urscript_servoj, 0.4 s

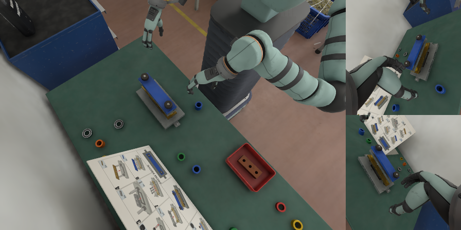R joints 38 30 -27 122 73 -123 79, 451 -116 1033, 0 0 -100, 96 28 0, 60, tips 12 3 105, 20 76 105, 5 76 105. L joints 38 48 -28 122 79 -99 58, 453 160 1033, 1 0 -100, -88 48 -1, 61, tips 13 -3 104, 20 -76 105, 5 -76 105. Torso joints 327. Base. Camera 695 349 1560, -19 -31 -93, -79 61 -5
servoj([0.6681, 0.5285, -0.4662, 2.1309, 1.2771, -2.1502, 1.3728]) # right
rq_move(65) # right
set_thumb([0.012, 0.003, 0.105]) # right
set_index([0.020, 0.076, 0.105]) # right
set_middle([0.005, 0.076, 0.105]) # right
servoj([0.6715, 0.8364, -0.4947, 2.1280, 1.3848, -1.7335, 1.0196]) # left
rq_move(62) # left
set_thumb([0.013, -0.003, 0.104]) # left
set_index([0.020, -0.076, 0.105]) # left
set_middle([0.005, -0.076, 0.105]) # left
set_torso([0.327])
set_base([0.000, 0.000, 0.0000])

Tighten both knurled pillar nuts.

servoj([0.6207, 0.5874, -0.4256, 2.2136, 1.3527, -2.1145, 1.2763]) # right
rq_move(64) # right
set_thumb([0.013, 0.003, 0.105]) # right
servoj([0.6399, 0.8962, -0.4903, 2.2295, 1.3895, -1.7905, 1.1841]) # left
rq_move(64) # left
set_thumb([0.014, -0.003, 0.104]) # left
set_base([0.000, 0.000, 0.0004])
